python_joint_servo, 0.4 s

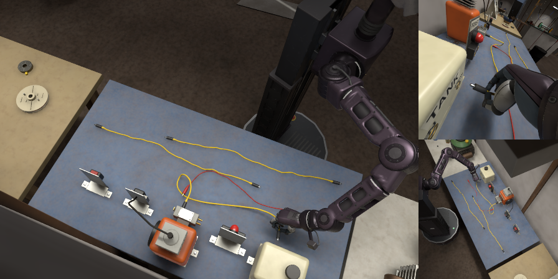R joints 108 22 127 94 7 32 -53, 238 -579 61, 4 -32 -95, -99 -15 0, 0, tips 11 30 91, 16 44 93, 6 38 54, -9 35 48, -18 35 44. Torso joints 637. Base. Camera 180 -891 1197, -27 32 -91, 74 68 2
arm.servo_j([1.890, 0.377, 2.219, 1.647, 0.126, 0.557, -0.923])
arm.gripper.move(0.000)
arm.move_thumb(0.011, 0.030, 0.091)
arm.move_index(0.016, 0.044, 0.093)
arm.move_middle(0.006, 0.038, 0.054)
arm.move_ring(-0.009, 0.035, 0.048)
arm.move_little(-0.018, 0.035, 0.044)
torso.move(0.637)
base.move(0.000, 0.000, 0.000)

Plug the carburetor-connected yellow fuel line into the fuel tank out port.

arm.servo_j([1.840, 0.315, 2.251, 1.751, 0.161, 0.449, -0.866])
arm.move_thumb(0.015, 0.037, 0.088)
arm.move_index(0.018, 0.037, 0.089)
arm.move_ring(-0.009, 0.036, 0.047)
